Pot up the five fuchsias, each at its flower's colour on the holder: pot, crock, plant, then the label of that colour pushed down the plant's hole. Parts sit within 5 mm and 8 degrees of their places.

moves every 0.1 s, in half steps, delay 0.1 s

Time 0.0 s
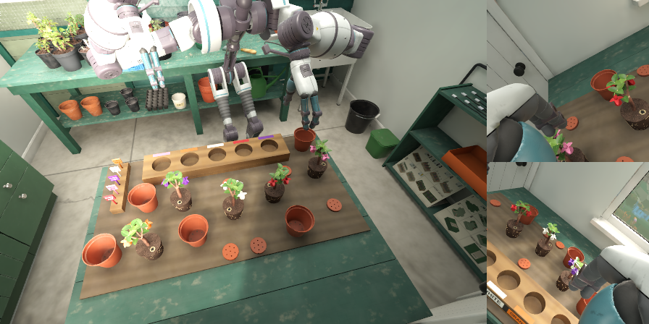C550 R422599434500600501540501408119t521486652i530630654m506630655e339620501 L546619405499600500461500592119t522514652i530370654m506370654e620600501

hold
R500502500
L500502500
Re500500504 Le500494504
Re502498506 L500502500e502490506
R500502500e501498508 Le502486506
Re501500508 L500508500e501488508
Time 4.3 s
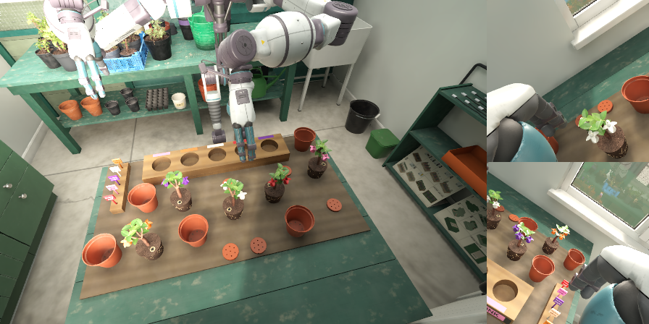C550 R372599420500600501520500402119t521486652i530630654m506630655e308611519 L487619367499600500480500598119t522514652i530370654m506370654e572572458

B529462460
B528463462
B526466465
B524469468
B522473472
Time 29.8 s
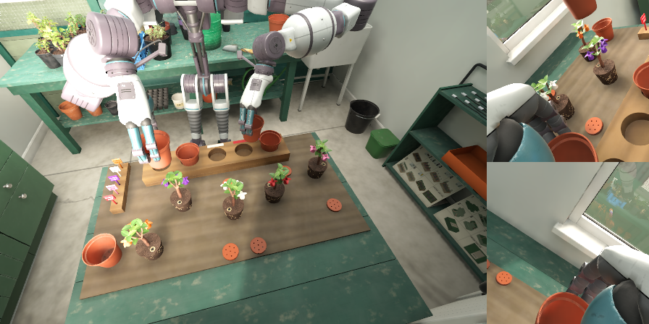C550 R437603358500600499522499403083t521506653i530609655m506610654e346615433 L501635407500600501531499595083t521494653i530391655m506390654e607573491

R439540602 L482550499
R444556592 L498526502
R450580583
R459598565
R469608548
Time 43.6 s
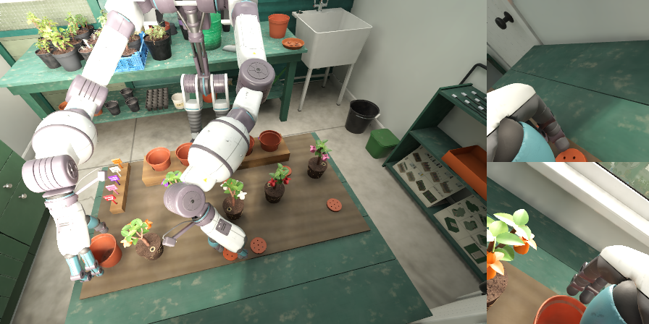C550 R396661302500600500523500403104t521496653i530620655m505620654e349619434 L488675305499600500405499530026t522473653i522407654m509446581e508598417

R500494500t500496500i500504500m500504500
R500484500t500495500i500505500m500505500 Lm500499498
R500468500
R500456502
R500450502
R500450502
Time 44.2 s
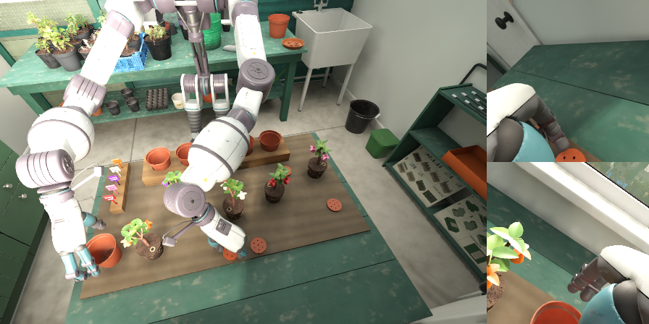C550 R396654302500600500523500403114t521491653i530626655m505625654e348616433 L488675305499600500405499530027t521473653i522407654m509444578e508598417

R500460500
R500474500
R500488500 L500502500
hold
hold
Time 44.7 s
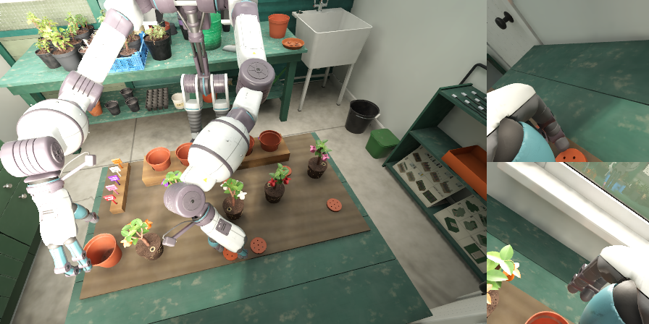C550 R396646303500600500523500403115t521490653i530626655m505625654e347614432 L488675305499600500405499530027t522473653i522407654m509444578e508598417

hold
hold
hold
R500502502
hold
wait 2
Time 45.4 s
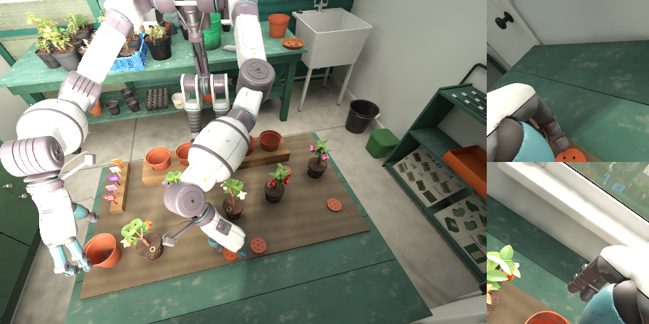C550 R396646303500600500523500403115t521490653i530626655m505625654e347614432 L488675305499600500405499530027t521473653i522407654m509444578e509598417

R502510498
R502520498500502500500
R502538500
R500550500t500502500i500499500m500498500
R500554500t500505500i500495500m500495500
R500546498
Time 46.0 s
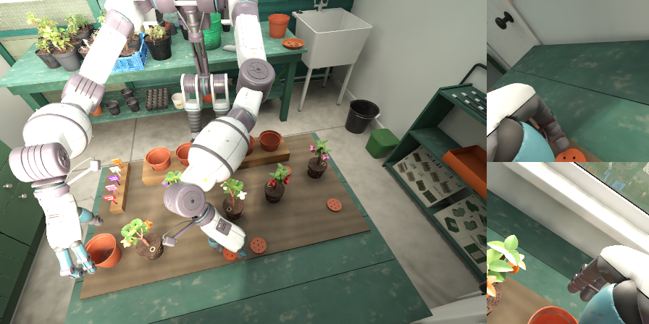C550 R396655303500600500522500402112t521492653i530625655m505624654e349618433 L488675305499600500405499530027t521473653i522407654m509444578e509598417

R500534498t500501500i500500499m500499500
R500526500t500505501i500498500m500498500
R498512500t500503500m500497500
Rt500506500i500493500m500493500
Rt500507499i500492500m500491500
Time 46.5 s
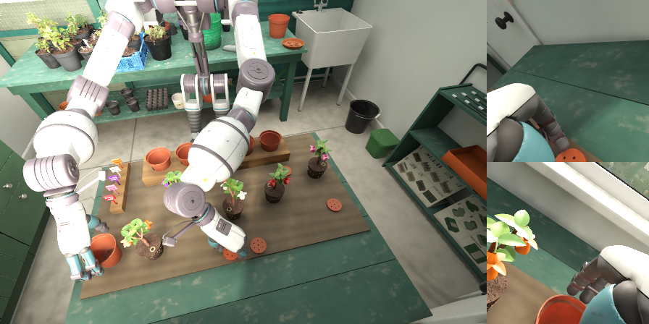C550 R396661303500600500522500402100t522498654i530619655m505619654e350620434 L488675305499600500405499530027t521473653i522407654m509444578e509598417

R500500500t500510500i500490500m500489500
Rt500511500i500490500m500489500
Rt500499500i500501500m500499500
Rt500504500i500499500
Rt500508500i500498500m501500500
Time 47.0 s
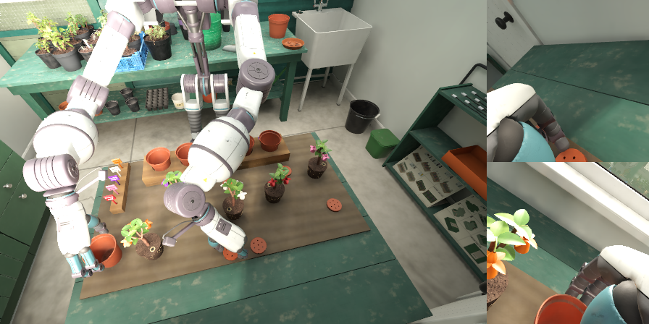C550 R396661303500600500522500402087t522504653i530612655m505610654e350620434 L488675305499600500405499530027t521473653i522407654m509444578e509598417

Rt500511500i500494500m500498500
Rm500497500
Rt500510501i500492501m500495500
hold
Rt500510500
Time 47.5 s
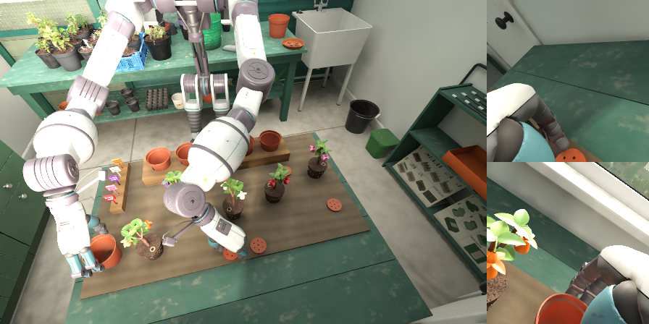C550 R396661303500600500522500402083t521506654i530610655m506609655e350620434 L488675305499600500405499530027t521473653i522407654m509444578e509598417

hold
R500498500 L500500500
R500484500 L500486500
R502464500 L500466500500502500500
R504428502e489470489 L502434502500506500500
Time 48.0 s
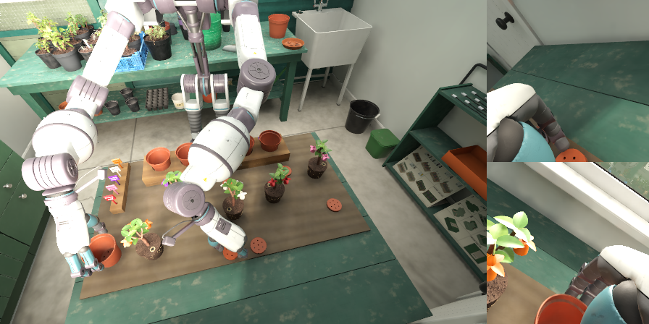C550 R396658302500600500522500402083t521506653i530610655m506609655e349619434 L488672305499600500405499530027t521473653i522408654m509444578e510597417

R507402509e485462485 L502410506502514502500
R513386517500498500500 L505392512502526502500
R520388525502494500500 L508392523504536502500e599456513
R528390534502494500500 L514394533504542504500e613456522
R535390541502494500500 L519396543504546506500e616456532
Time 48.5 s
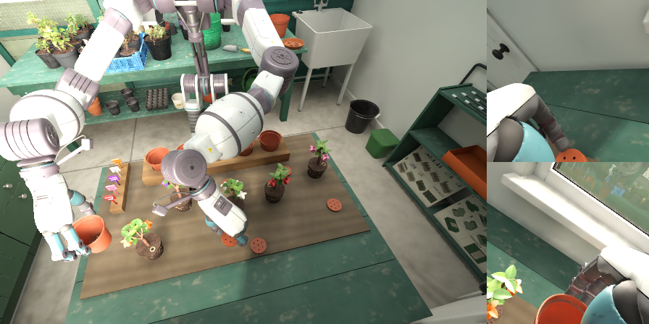C550 R400630307500600500525500403083t521506653i530610655m506609655e345610431 L489646309498600501415498553027t521473653i522408654m509444578e532587419

R544402555502494500500 L524406560504548506500e619462544
R552412566500494500500 L527418574506550504500e619468552
R559430576502494500500t502510501 L530438590506550504500e618476562
R565440581502494500500 L533454599506548504500e617484572
R570450585502494500500 L539472603506548504500e613488582
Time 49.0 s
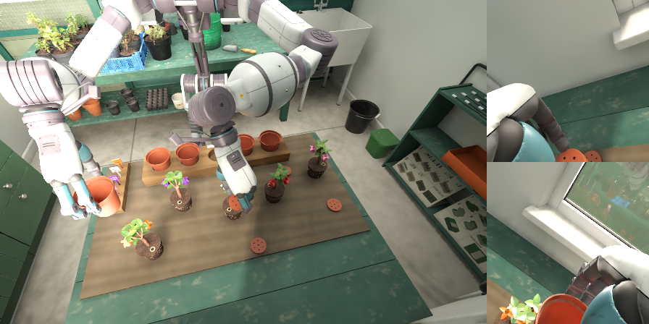C550 R413608325500600499529499404083t522506654i530610655m506609655e343607430 L496626330497600504446495584027t521473653i522408654m509444578e563579434

R574466591502494500500 L539490607508550505500e606494588
R576476593502494500500 L539504609508550503500e600496593
R576484595502492500500 L539512609508548503500e592496597
R578492596502492500500 L537522609508548503500e585494600
R578498596502494498500 L537526609508550503500e577492602
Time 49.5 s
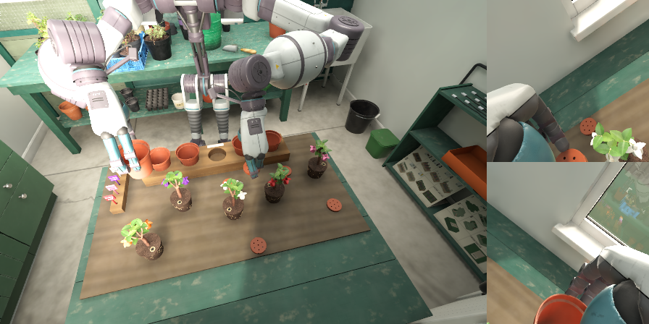C550 R430602347499600499534499406083t522506654i530610655m506609655e345610431 L505626355499600509482491598027t521473653i522408654m509444578e584578452

R578506596504494498500t500511500i500494500 L537530609506550502500e571490603
R576510595504494500500 L539530607506548502500
R578518596502494500500 L537530607508548503500
R576522593502494500500 L537530607508548503500
R574534591502492500500 L537532607506546500500
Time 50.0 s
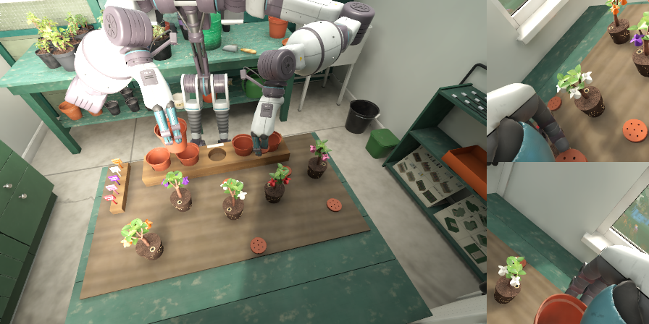C550 R452605374500600499540499408083t522507654i530610655m506609655e354618431 L516634386505599512530487595027t521473653i522408654m509444578e604574484

R570544589502494500500 L537536605506542500500
R566556583502494500500 L533536601504532500500
R561570576502494500500e525542522 L530536590504520502500
R550586566502494500500 L522534564504510502500t502491498i501508499
R540598553502494500500 L512530535
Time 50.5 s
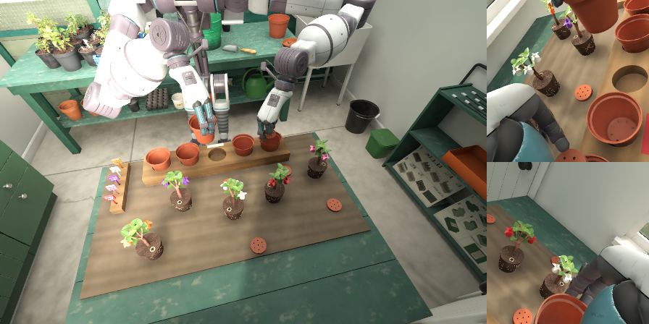C550 R467619393500600500544500410083t522507654i530610655m506609655e361626435 L523642409508599513552485584027t521473653i522408654m509444578e610570503

R528608536t499510500 L503520512
R517604521500498500500
R507580511
R502554504
R500524502
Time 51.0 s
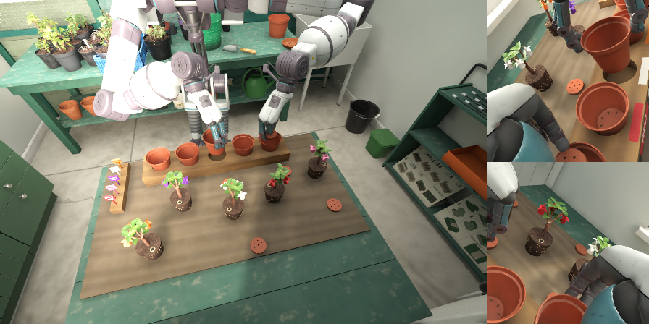C550 R473643401499600500546500411083t521506654i530610655m506609655e360640446 L524645411508599513552484584027t523473653i522407654m509444578e611569507

R500510500
hold
hold
Lt500491499
hold
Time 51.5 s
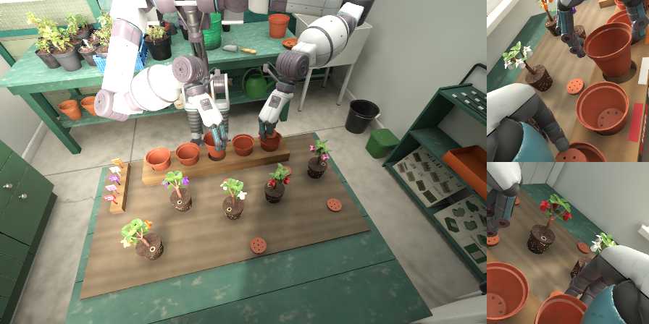C550 R473645401500600500546500411083t521506654i530610655m506609655e359641447 L524646411508599514552484584027t523473653i522407654m509444578e611569507

R498506502 L502502502
R496520504 L502508504500502498500
R496536506498498498500e479510519 L502514504
R496550504 L502516502
R498548502 L500512500
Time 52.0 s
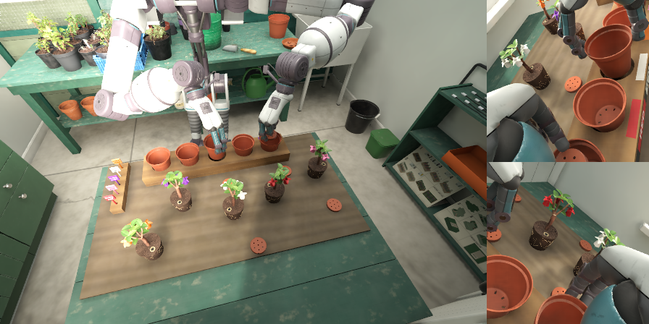C550 R472651401500600499547499412083t521506654i530610655m506609655e356643450 L525648412509599513553484583027t522473653i522407654m509444578e611569507

R500536500
R500518500t500505500i500497500m500498500 L500502500t500496499i501504499
R500508500t500501500i500499500m500499500 Lt501500500i500501500
Rt500499500i500501500m500501500 Lt500501500i500499500
Ri500501500m500501500
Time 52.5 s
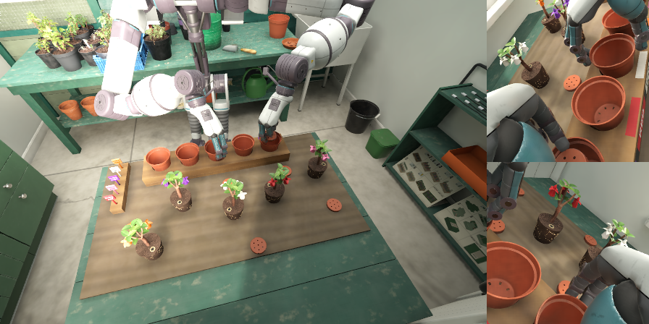C550 R472656401501600499547499412085t521505653i530611655m506610655e355645453 L525649412509599513553484583029t523475653i522406654m509444578e611569507

Rt500499500i500501500m500502500 Lt500501500i500499500
Ri500501500 Lt500505500i500497500m500501505
Rt500496500i500505500m500505500 Lt499505500m500502509
Rt500493500i500507500m500507500 Li500499500m500501510
Rt500495500i500505500 Lt499502500m500500508
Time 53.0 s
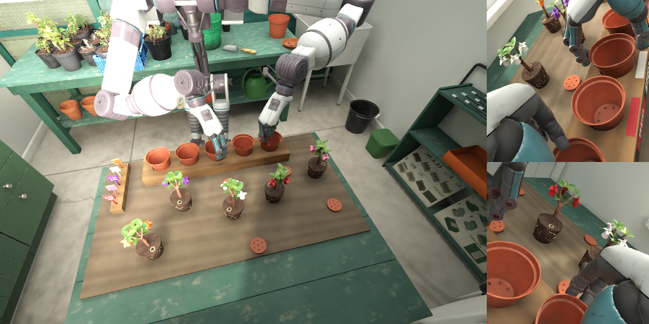C550 R472656401501600499547499412092t521502653i530615655m506614655e355645453 L525649412509599514553484583033t522478653i522404654m509446585e611569507

Ri500501500m500503500
Lm500500503
Lm500500502
Lm500500502
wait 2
R500488500
R500474500
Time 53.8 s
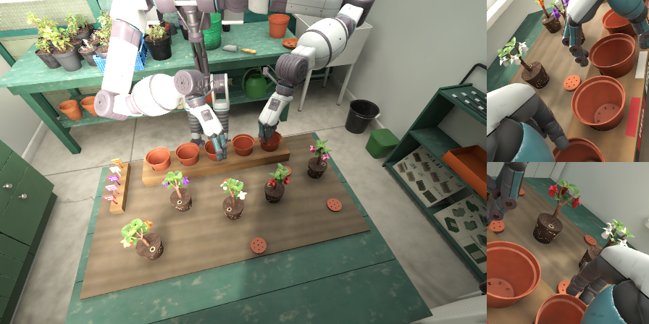C550 R472656401501600499547499412100t521498653i530618655m506618655e355644452 L525649412509599514553484583034t521480653i522404654m509446592e611569507

R502452500
R502436500
R500422500
R500420500e519466461
R500440500e514470467
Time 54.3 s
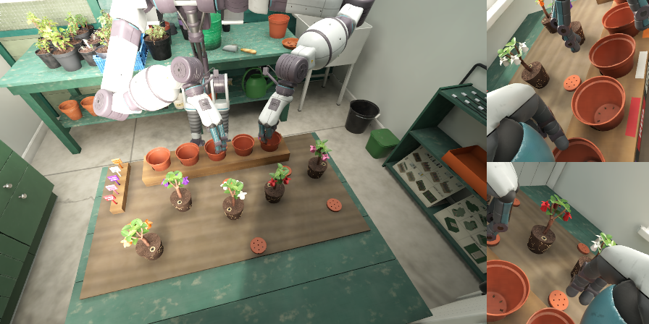C550 R472641401501600499547499412100t521498653i530618655m506618655e359639445 L525649412509599513553484583034t521480653i522404654m509446592e611569507

R500462500
R500484500
L500498500
R500500500
hold
hold
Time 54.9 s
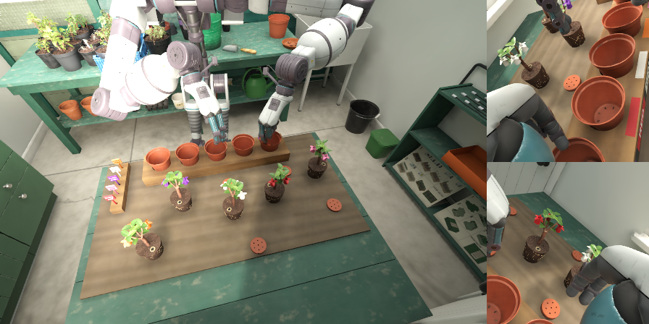C550 R472634401501600499547499412100t521498653i530618655m506618655e360636442 L525649412509599513553484583034t521480653i522404654m509446592e611569507

Rt500499500i499502500m500493499
Rt500495500i496506500m500467489
Rt500491499i493509499m501448468
Rt500490499i493509498m502448452
Rm503469452
Rm502488470
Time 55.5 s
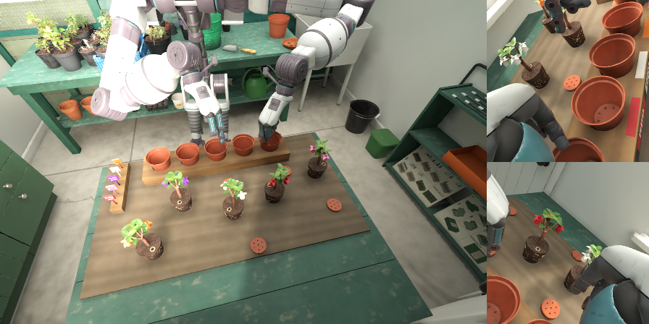C550 R472634401501600499547499412086t521488652i523628653m507560615e360636442 L525649412509599514553484583034t521480653i522404654m509446592e611569507

hold
Rt500499500m500500495
R502500498t500506501i499498500m500500498 L500498500t500502500i500498500
R505500488500498500500t500510501i499495501 L504486494498498500500t500505500i500495500
R510500475500494500500t500512501i499493501 L511470487498494502500t500506500i500494500
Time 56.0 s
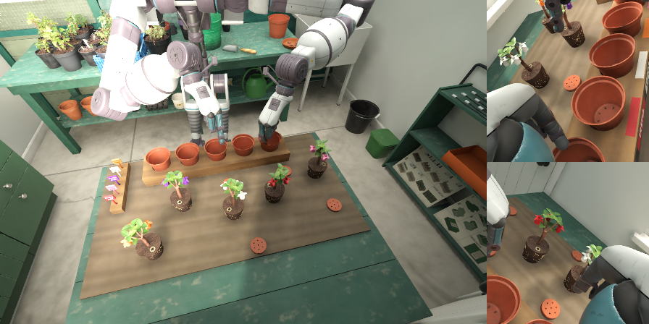C550 R472634401501600499547499412083t521488652i521627653m508555593e360636442 L525648412509599513553484583035t521480653i522404654m509446592e611569507

R517504459500486500500t500511501i500491501 L528456470498482502500
R522510445500476500500i500490501 L543452451498466502500t500501500i499500500
R527522432500464500500i500489500 L557452436496450502500t500502500i500498500
R529534422500456500500t500501498i500489500 L563454428494438502500t500502500
R529550422500450500500t500505499i500489500 L567462422494430500500
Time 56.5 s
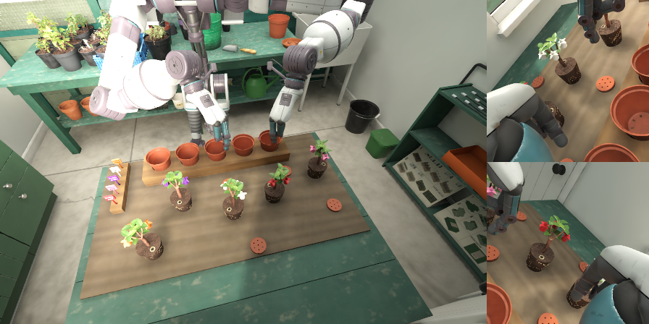C550 R478637388500600500565500424061t521502654i521612655m508555593e362631438 L535637401503599513527487595043t521486653i521398654m509446592e611567507

R527562428500448498500t500508499i500495500 L570474421492428499500e494502470
R522576441500450498500t500501500i500499500 L570496421492428497500
R517580455498452498500t500503500i500495500m500500499 L570512421492430495500
R510580473500460498500i500498500m500500499 L566532422492430495500
R505570482500470498500t500505500m500499500 L565542424492430493500
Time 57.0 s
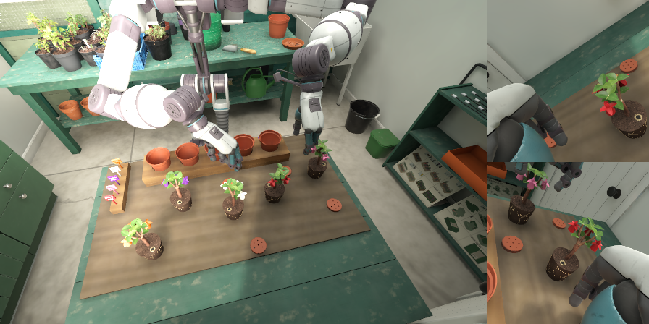C550 R484655373499600500591501459051t521507653i521603655m508555593e365630436 L552635380496600507464492593045t522487653i522397654m509446592e608571496

R503554492500482498500t500501500i501500500m500500501 L561552428492428493500
R500538498498492498500t500504500i500496500m500500499 L559560430493430491500e463538419
R498520500498498500500t500501500i500501500m500501500 L559566430495436492500e460538417
Rt500502500i500501500 L559570428497444492500e455540419
R500502500m500500501 L557580432498464494500
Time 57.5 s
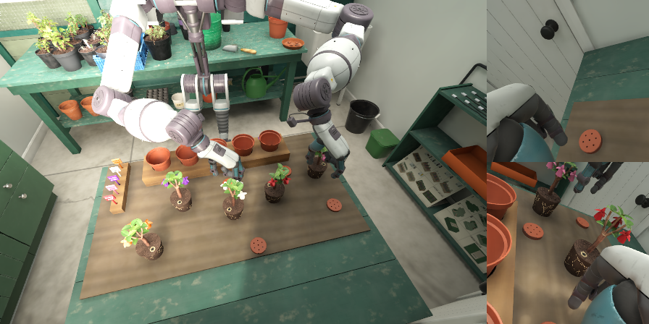C550 R484665371500600500595500470046t521512653i521602655m508555592e366632437 L569648361497600501417497556045t521487653i522397654m509446592e599581476

L555576434498484494500
L543558451
L526540470
R500500502 L511520487
L502508496
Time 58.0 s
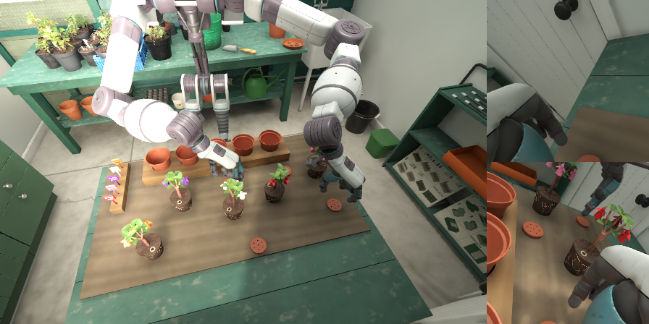C550 R484665371500600500595500470046t521512653i522603655m508555593e366632437 L580663348499600501411499546045t522487653i522397654m509446592e593587467

hold
hold
hold
hold
R500512500
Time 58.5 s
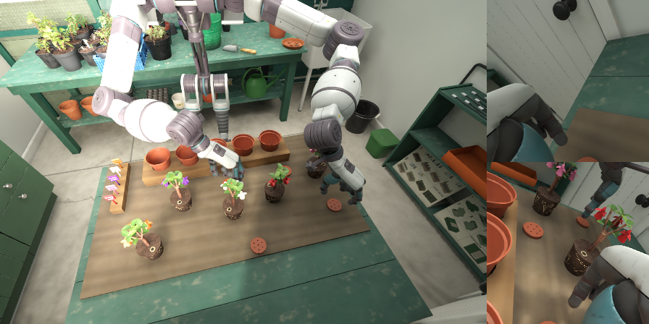C550 R484665371500600500595500470046t521512653i522603655m508555593e366632437 L580664348500600500411500546045t521487653i522397654m509446592e593587468

R502526500502498500500t500502500i500498500
R502544500t500505500i500495500
R502552500t500505500 L500500500
R500546500m500500499
R500530500498500498500t500501500m500500499
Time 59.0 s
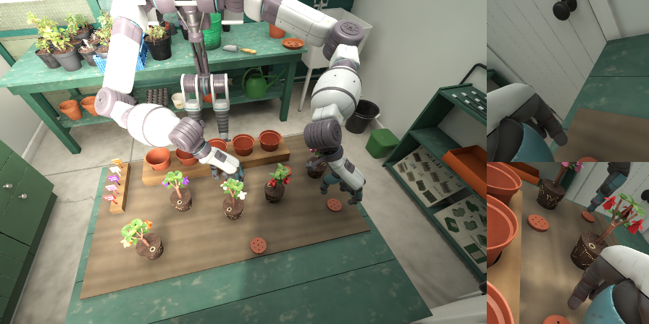C550 R485675371499600501596501471040t521516653i522598655m508555593e367635440 L580664348500600500411500546045t521487653i522397654m509446592e593587468

R500514500i500499500
R500510502500500500500t500501500i500501500m500500501
R500510500m500500501
hold
Rt501502500i500499500
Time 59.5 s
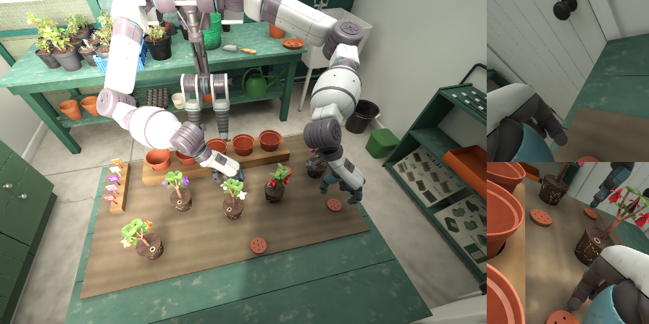C550 R485676371500600500596500471039t521517653i521598654m508555593e367636440 L580664348500600500411500546045t521487653i522397654m509446592e593587468

Rt500505500i500495500
Rt500509500i500492500
Rt500512500i501489500
hold
Rt501505500i501497500m500500499
Rt501509499i501493499m500500496
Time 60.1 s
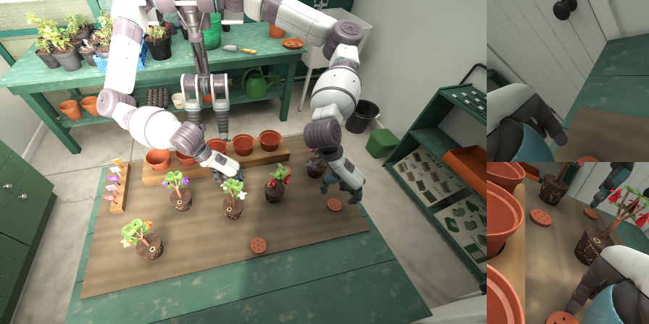C550 R485676371500600500596500471031t521522654i522592655m508555593e367636440 L580664348500600500411500546045t521487653i522397654m509446592e593587468

Rt501512498i501490498
Rm500500496
Rm500500496
Rm500500496
hold
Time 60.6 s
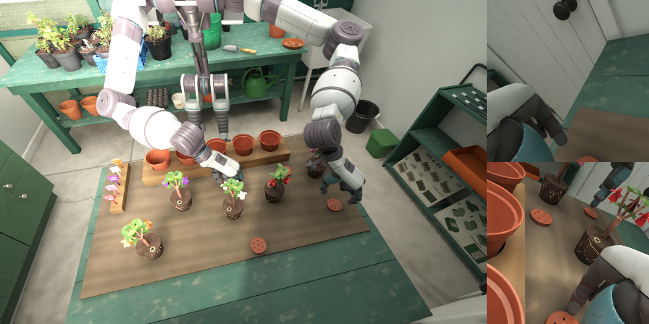C550 R485676371500600500596500471029t521522653i522589654m508555586e367636440 L580664348500600500411500546045t521487653i522397654m509446592e593587468

Rm500500496
hold
R500506500m500500496
R500500500
R500488500i501492499m500500497
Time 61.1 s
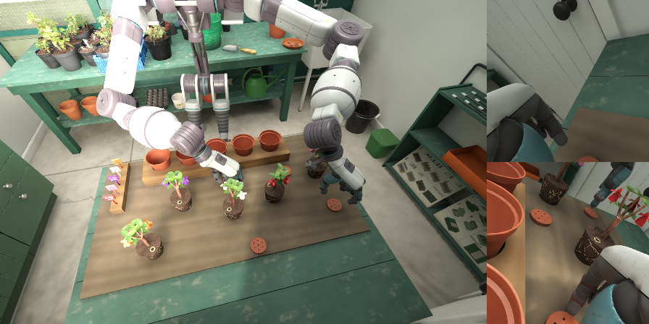C550 R485676371500600500596500471029t521523653i522589654m509555581e367636440 L580664348500600500411500546045t521487653i522397654m509446592e593587468

R500470500500502500500
R500440502500508502500t501511499m500501498
R500420506502516504500
R497404512504526506500
R493398520505532508500e496462476
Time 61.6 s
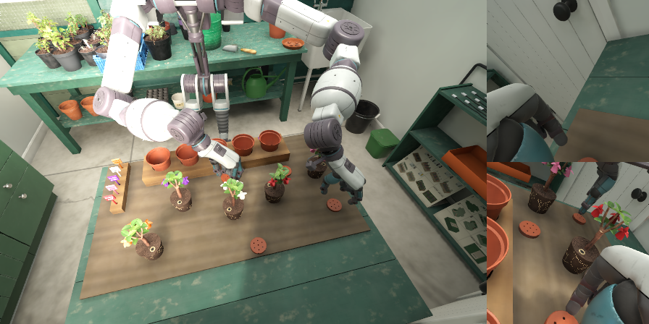C550 R484660372498600501592503460029t521524653i522590654m509556579e366631437 L580663348500600500411500546045t521487653i522397654m509446592e593587468

R485402537505534510500
R478416553505532508500
R469448576507532509500
R462476590507532509500
R464500590505528508500
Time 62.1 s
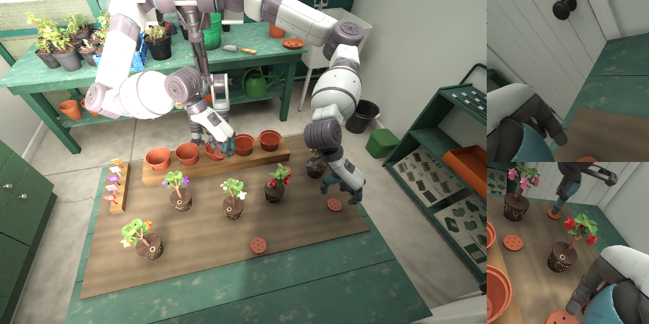C550 R477642388492599508575511435028t521524653i522590654m509556579e362628436 L580664348500600500411500546045t521487653i522397654m509446592e593587468

R466516580506522506500
R478526555506512504500
R488528527
R497520508502500502500
hold
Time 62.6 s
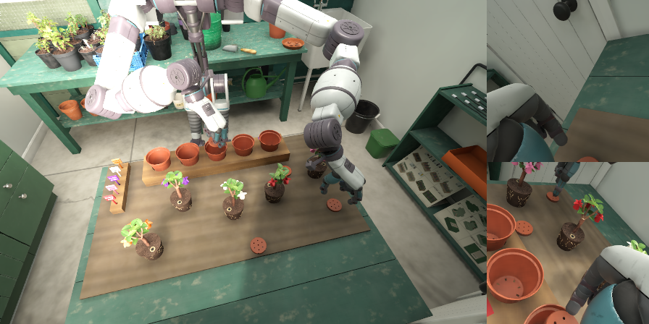C550 R472646400490599511568515428028t521524653i522590654m509556579e357633441 L580664348500600500411500546045t521487653i522397654m509446592e593587468

hold
hold
hold
hold
R500508502
R500516502502502502500
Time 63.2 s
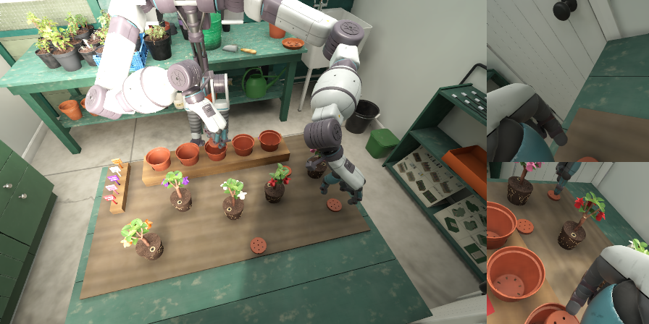C550 R472647400490599511568515428028t521524653i522590654m509556579e357633441 L580664348500600500411500546045t521487653i522397654m509446592e593587468

R498520502
R500516500t500507499i501493499
R500510500t500502500i500498500
Rt500499500i500501500
hold
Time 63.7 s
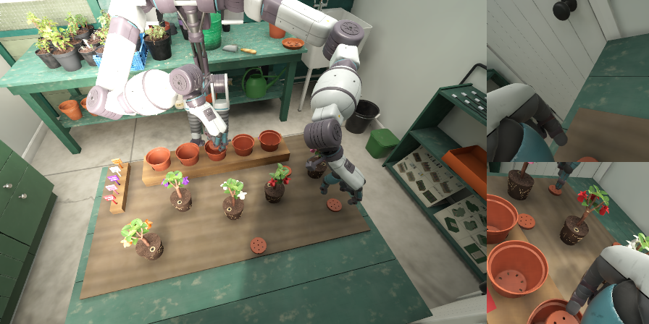C550 R472650400489599512567516427030t521523654i522591655m509556579e357634442 L580664348500600500411500546045t521487653i522397654m509446592e593587468

Rt500499500i500501500
Rt500499500i500501500
Rt500497500i500504500m500499505
Ri500503500m500498509
Rm500498509
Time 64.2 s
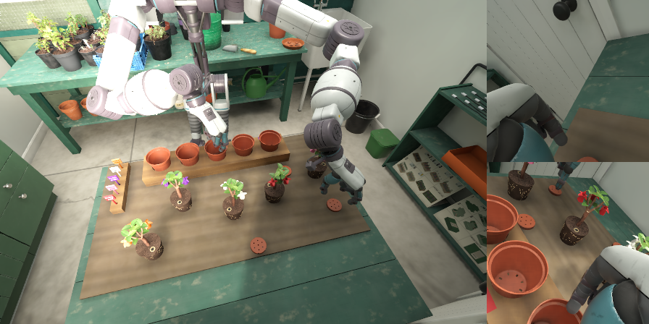C550 R472650400489599512567516427034t521521654i522595655m509554583e357634442 L580664348500600500411500546045t521487653i522397654m509446592e593587468

Rm500500508
Ri500501500m500501505
Rm500501504
hold
hold
R504486498t500497500i500503500 L500500500500490500500
